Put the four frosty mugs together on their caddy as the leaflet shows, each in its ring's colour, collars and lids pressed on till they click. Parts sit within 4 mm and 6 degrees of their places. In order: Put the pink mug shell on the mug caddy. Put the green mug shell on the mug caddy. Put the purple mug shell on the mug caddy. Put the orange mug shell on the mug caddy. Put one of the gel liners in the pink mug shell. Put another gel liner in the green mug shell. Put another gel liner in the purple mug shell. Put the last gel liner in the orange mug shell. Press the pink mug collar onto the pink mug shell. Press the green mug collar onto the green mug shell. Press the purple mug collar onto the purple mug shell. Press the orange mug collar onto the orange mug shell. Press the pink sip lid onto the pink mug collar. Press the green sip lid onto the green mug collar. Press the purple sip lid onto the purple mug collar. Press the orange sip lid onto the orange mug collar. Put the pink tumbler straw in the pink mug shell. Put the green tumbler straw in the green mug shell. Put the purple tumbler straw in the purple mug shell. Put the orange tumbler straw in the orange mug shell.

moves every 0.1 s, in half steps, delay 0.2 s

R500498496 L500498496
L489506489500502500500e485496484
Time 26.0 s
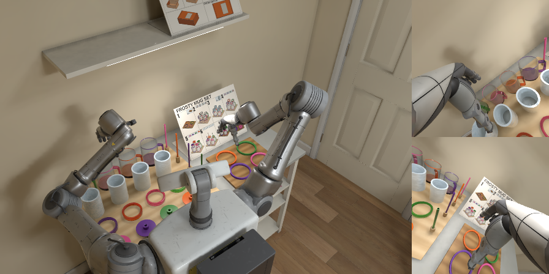C540 R526760562500600500441500581104t509490633i525612635m507613635r489613631e583656486 L400744527500600500559500419104t509510633i525388635m507387635r489387631e373742443

L469520480502506501500e460484457
L448536468502514501500e440488426
L429548456502524501500e436508408
L422554452503530499500
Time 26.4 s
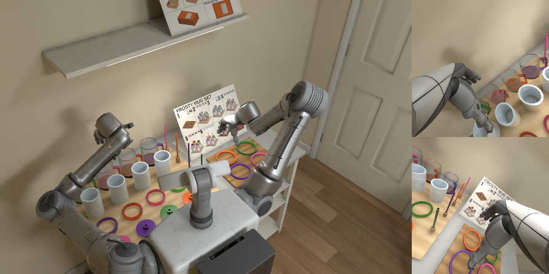C540 R526761562500600500441500581104t509490633i525612635m507613635r489613631e583656486 L396747525499600500556501417104t509510633i525388635m506387635r489387631e370740439

L421556454503530499500
L432548460501524498500
L450536469500514500500
L471520481500506500500
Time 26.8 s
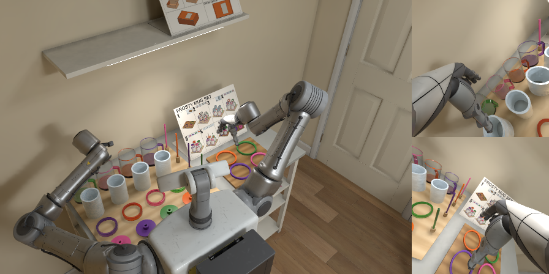C540 R526760562500600500441500581104t509490633i525612635m507613635r489613631e583656486 L380759516499600501538502408104t509510633i525388635m506387635r489387631e358745419

hold
L497500497
R501498498
hold
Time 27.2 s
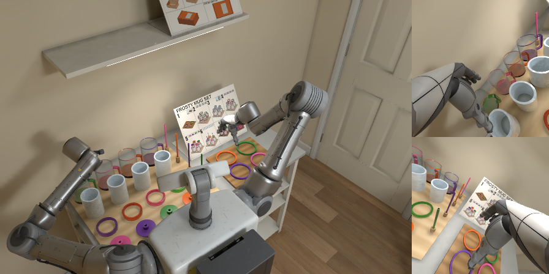C540 R526760562500600500441500581104t509490633i525612635m507613635r489613631e583656486 L374763513499600501534501406104t509510633i525388635m506387635r489387631e355748411

hold
L501498496
L502498494
hold
hold
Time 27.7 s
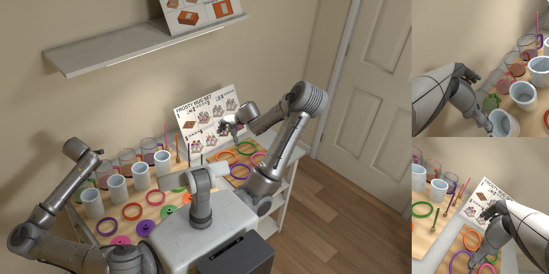C540 R526760562500600500441500581104t509490633i525612635m507613635r489613631e583656486 L374763513499600501534501406104t509510633i525388635m506387635r489387631e355748411

L499498497
B500497499
B500488495
B500475490
B500463485
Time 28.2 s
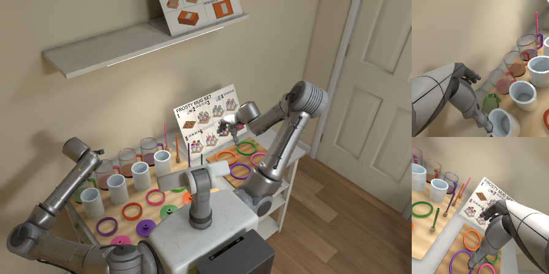C540 R526760562500600500441500581104t509490633i525612635m507613635r489613631e584656486 L374763513500600501534501406104t509510633i525388635m506387635r489387631e355748411

B500453481
B500445478
B500439476
B500436474
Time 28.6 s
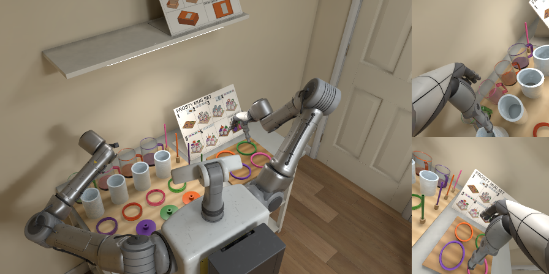C540 R544760569500600500445500583104t509490633i525612635m507613635r489613631e599656491 L391763526500600501530501405104t509510633i525388635m506387635r489387631e368748426

B500435474
B500437475
B500441476
B500447478
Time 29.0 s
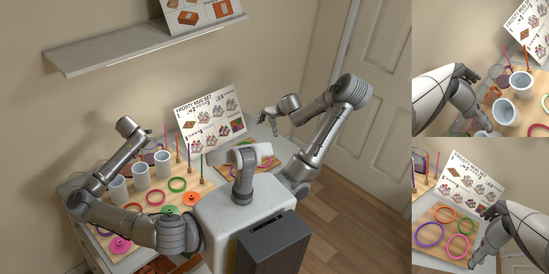C540 R583760583500600500452500587104t509490633i525612635m507613635r489613631e634656501 L427763553500600501522501403104t509510633i525388635m506387635r489387631e398748457

B500457482
B500468487
B501480492
hold
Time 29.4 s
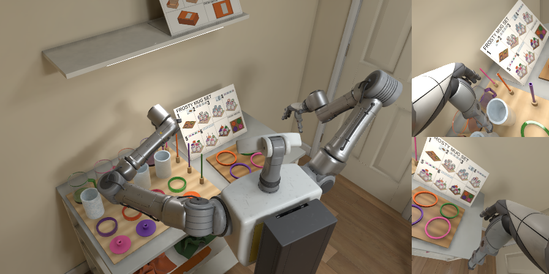C540 R610761589500600500456500590104t509490633i525612635m507613635r489613631e652656504 L452763568499600501517501401104t509510633i525388635m506387635r489387631e414748471

hold
hold
hold
hold
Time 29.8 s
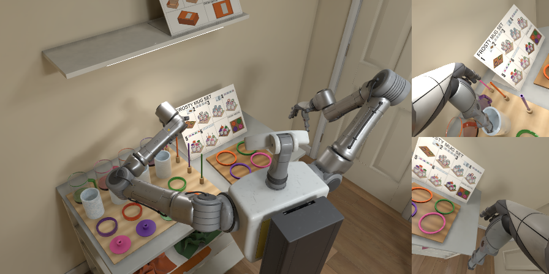C540 R615760591500600500458500591104t509490633i525612635m507613635r489613631e657656505 L457763571500600501516501401104t509510633i525388635m506387635r489387631e419748475

hold
hold
hold
hold
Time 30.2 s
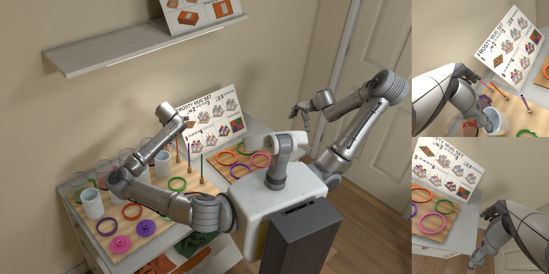C540 R616761591500600500458500591104t509490633i525612635m507613635r489613631e657656505 L458763572500600501515501401104t509510633i525388635m506387635r489387631e419748476

hold
hold
E510497
E535489
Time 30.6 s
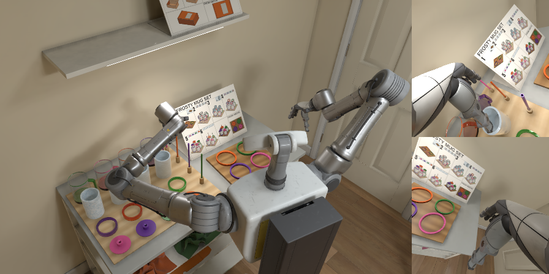C540 R616760591500600500458500591104t509490633i525612635m507613635r489613631e657656505 L457763571500600501516501401104t509510633i525388635m506387635r489387631e419748475

E566480
E588473
E589473
E567480
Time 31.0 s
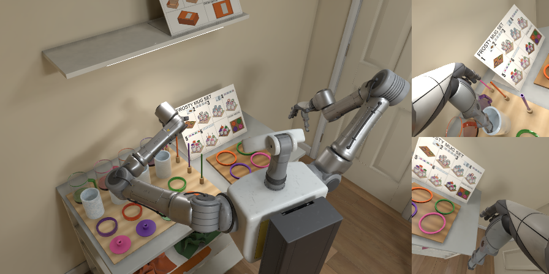C540 R616760591500600500458500591104t509490633i525612635m507613635r489613631e657656505 L457763571500600501516501401104t509510633i525388635m506387635r489387631e419748475

hold
hold
hold
hold
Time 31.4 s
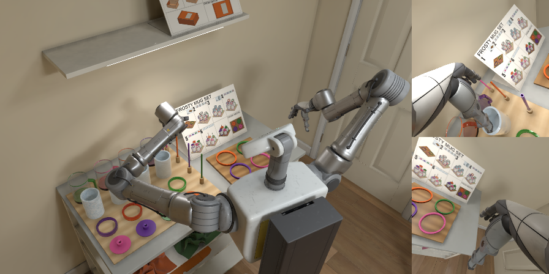C540 R616760591500600500458500591104t509490633i525612635m507613635r489613631e657656505 L457763571500600501516501401104t509510633i525388635m506387635r489387631e419748475

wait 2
L495498497
L478502490500504500500
L457506482500508500500
L432508475500514500500
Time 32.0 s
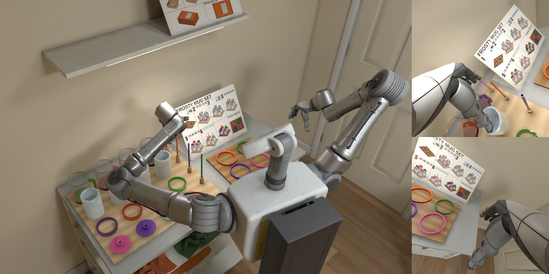C540 R616760591500600500458500591104t509490633i525612635m507613635r489613631e657656505 L457763571500600501515501401104t509510633i525388635m506387635r489387631e419748475

L414510469501520498500
L404512467501528498500
L400512464500532500500
L402512466502532501500
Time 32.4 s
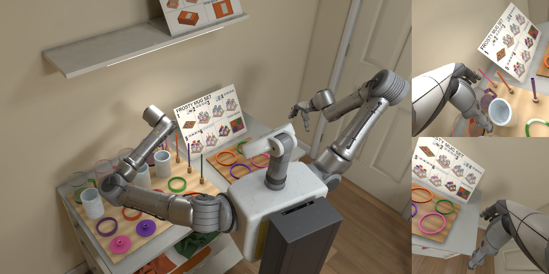C540 R616760591500600500458500591104t509490633i525612635m507613635r489613631e657656505 L444765567500600501505501400104t509510633i525388635m506387635r489387631e414748465

L402512466500534500500
L404512467500534500500
L404512467500534500500
L405512468500534500500
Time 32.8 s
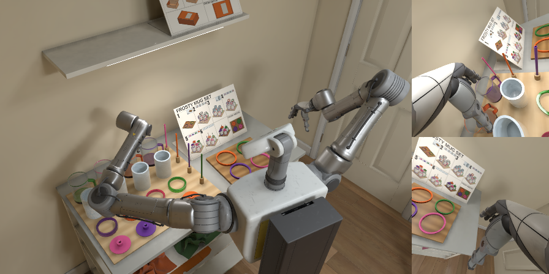C540 R616760591500600500458500591104t509490633i525612635m507613635r489613631e657656505 L424768560500600501481501402104t509510633i525388635m506387635r489387631e408746453

L404512467500536500500
L404512467500534500500
L404512467499532502500
L408512467499528502500
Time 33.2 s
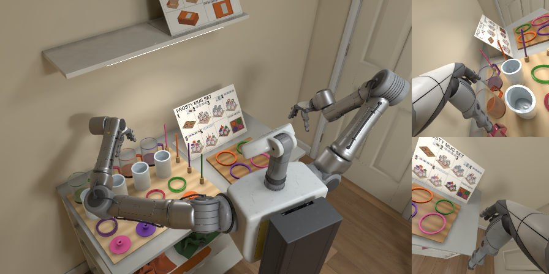C540 R615760591500600500458500591104t509490633i525612635m507613635r489613631e657656505 L403771554501600501457502410104t509510633i525388635m506387635r489387631e407744449

L417510471500522503500
L437506478500514503500
L460502484499508502500
L478500490
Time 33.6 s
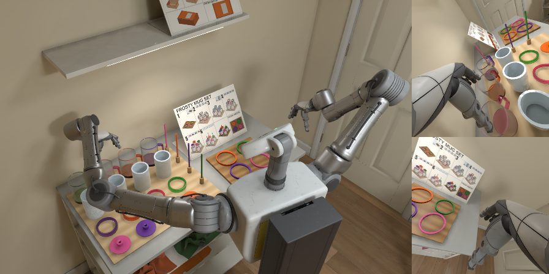C540 R615760591500600500458500591104t509490633i525612635m507613635r489613631e657656505 L381774547502600502438503422104t509510633i525388635m506387635r489387631e409740457

L489500495
hold
hold
hold
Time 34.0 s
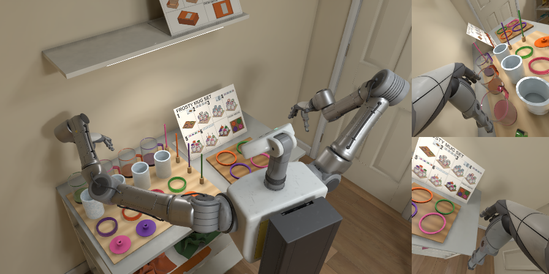C540 R615760591500600500458500591104t509490633i525612635m507613635r489613631e657656505 L377775545502600502436502423104t509510633i525388635m506387635r489387631e410738460

hold
hold
L504496498
hold
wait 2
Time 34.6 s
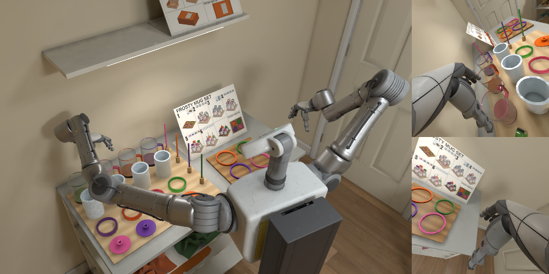C540 R615760591500600500458500591104t509490633i525612635m507613635r489613631e657656505 L377774545501600501436502423104t509510633i525388635m506387635r489387631e410738460

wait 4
Lr500509501
Lr499540495
Li501500500r500566467
Lr500557446
Lr502529451
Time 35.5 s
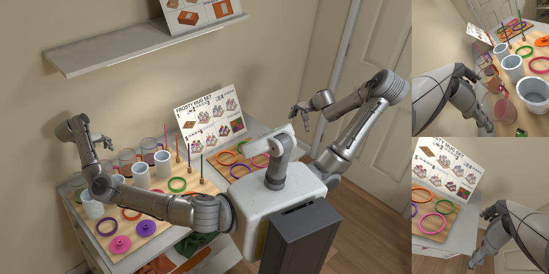C540 R615760591500600500458500591104t509490633i525612635m507613635r489613631e657656505 L377774545501600501436502423104t509510633i525388635m506387635r488413630e410738460

Lr501506473
Lr501499490
Lr500499495
L501512498r500499497
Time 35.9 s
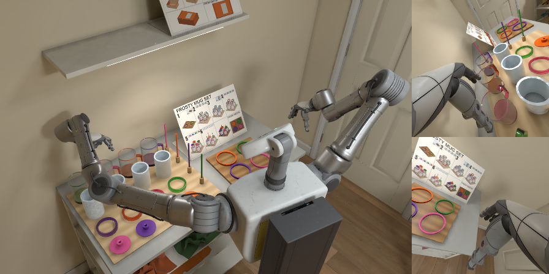C540 R615760591500600500458500591104t509490633i525612635m507613635r489613631e657656505 L377774545501600501436502423104t509510633i526388635m506387635r489458576e410738460

L501534498
L501556498
L498566499
L498560499
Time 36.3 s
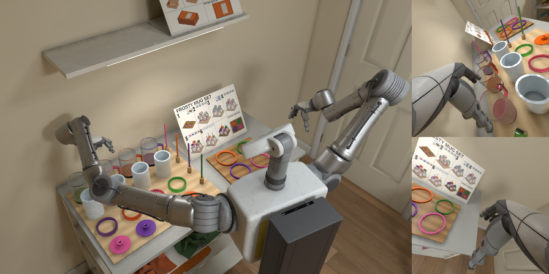C540 R615760591500600500458500591104t509490633i525612635m507613635r489613631e657656505 L377779545502600501436502423104t509510633i526388635m506387635r489456572e410740460

L501544498
L502530497
L502526497
L504518498
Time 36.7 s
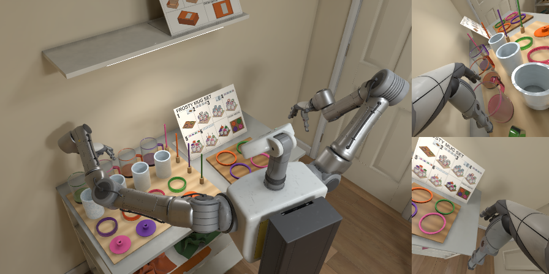C540 R615760591500600500458500591104t509490633i525612635m507613635r489613631e657656505 L376792545502600501436502423104t509510633i526388635m506387635r489456572e411747460

L503508500
hold
hold
hold
